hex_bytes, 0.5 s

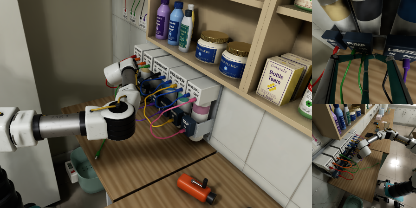R -39 671 1129, 35 69 63, 37 52 -77, 8, tips 0 -13 197, 6 7 197, 0 8 194. Base. Camera 780, 4 54 84, 100 -8 0

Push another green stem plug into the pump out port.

7C58067D1800800800C2F800800800800800800800800800800800800
